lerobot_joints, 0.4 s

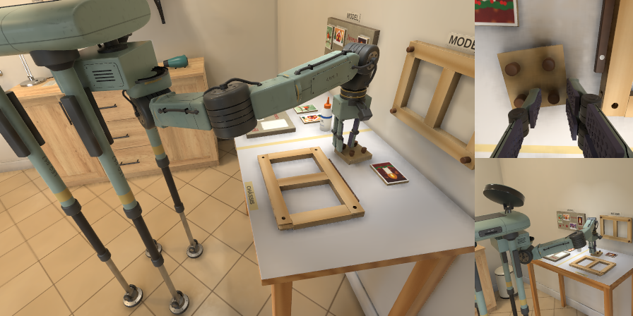R joints 44 103 -88 84 103 -93 -63, 797 -5 42, 0 0 -100, -97 -25 0, 30. Torso joints 561. Base. Camera 598 -685 478, -16 80 -58, 99 12 -10
{"j1.pos": 43.7, "j2.pos": 102.9, "j3.pos": -88.0, "j4.pos": 84.3, "j5.pos": 102.7, "j6.pos": -92.9, "j7.pos": -63.3, "grip.pos": 25, "t1.pos": 560.7, "forward.pos": 0.0, "left.pos": 0.0, "turn_left.pos": 0.0}

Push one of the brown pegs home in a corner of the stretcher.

{"j1.pos": 43.7, "j2.pos": 102.9, "j3.pos": -88.0, "j4.pos": 84.3, "j5.pos": 102.8, "j6.pos": -92.9, "j7.pos": -63.3, "grip.pos": 0, "t1.pos": 560.7, "forward.pos": 0.0, "left.pos": 0.0, "turn_left.pos": 0.0}
